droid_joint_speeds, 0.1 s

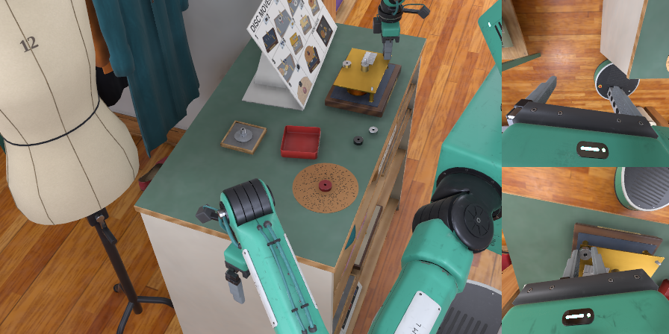R joints 115 70 -118 112 -84 83 8, 513 -404 89, 0 -1 -100, -52 85 0, 23. L joints -51 84 79 125 104 -115 33, 348 488 224, 0 0 -100, 0 -100 0, 110. Torso joints 608. Base. Camera -75 965 1209, 44 -52 -73, -82 -57 -9

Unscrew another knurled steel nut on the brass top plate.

[0.05, -0.02, -0.05, -0.03, 0.04, 0.00, -2.13, 1.00, 0.01, 0.01, 0.01, -0.01, 0.01, -0.01, 0.01, 0.00, -0.006, 0.000, 0.000, 0.00]
